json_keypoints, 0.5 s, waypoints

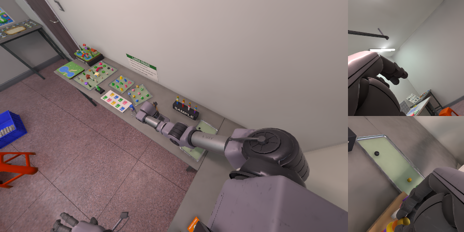R 473 -348 161, 1 0 -100, -98 -21 -1, 7, tips 15 34 124, 21 56 126, 5 57 125, -12 43 55, -28 40 51. L 443 257 384, 75 26 -61, -59 -17 -79, 96, tips 15 12 123, 26 -105 124, 5 -106 125, -16 -106 122, -40 -102 103. Base. Camera 197 -56 983, 28 -42 -87, -83 -55 0
{"right": {"points": [472.4, -347.9, 281.2, 486.4, -345.4, 161.3, 459.8, -351.0, 161.1], "thumb": [14.7, 34.2, 124.1], "index": [21.2, 55.8, 125.7], "middle": [5.0, 57.1, 125.0], "ring": [-11.8, 43.0, 55.3], "little": [-27.7, 40.1, 50.9]}, "left": {"points": [353.4, 225.7, 456.6, 409.2, 247.5, 337.6, 477.3, 266.7, 429.6], "thumb": [15.0, 12.0, 123.1], "index": [25.9, -105.4, 124.4], "middle": [5.0, -106.2, 125.3], "ring": [-16.1, -106.3, 121.7], "little": [-39.7, -102.0, 103.2]}, "base": [0.0, 0.0, 0.000]}

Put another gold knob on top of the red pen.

{"right": {"points": [472.0, -347.9, 280.0, 483.7, -345.5, 160.0, 460.7, -349.6, 160.0], "thumb": [15.2, 35.1, 123.6], "index": [21.2, 55.2, 125.2], "middle": [5.0, 57.1, 124.5], "ring": [-11.6, 42.2, 56.0], "little": [-27.5, 40.2, 50.8]}, "left": {"points": [353.2, 225.9, 456.8, 409.0, 247.8, 337.8, 477.1, 266.9, 429.7]}, "base": [0.1, 0.0, 0.000]}
